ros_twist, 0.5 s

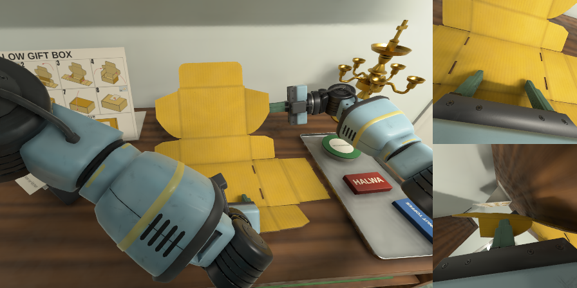R 705 -233 123, 27 94 -22, -38 -10 -92, 0. L 467 -68 18, 79 -7 -61, -9 -100 0, 90. Base. Head -8 41. Camera 218 -12 428, 74 -11 -66, -14 -99 0

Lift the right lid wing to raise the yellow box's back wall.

right_twist: {linear: {x: -0.215, y: 0.036, z: 0.019}, angular: {x: -0.47, y: 0.05, z: 0.44}}
right_gripper: {position: 0.000}
left_twist: {linear: {x: 0.000, y: 0.000, z: 0.000}, angular: {x: 0.00, y: 0.00, z: 0.00}}
left_gripper: {position: 0.090}
cmd_vel: {linear: {x: 0.000, y: 0.000}, angular: {z: 0.000}}
head: {pan: 0.00, tilt: 0.00}
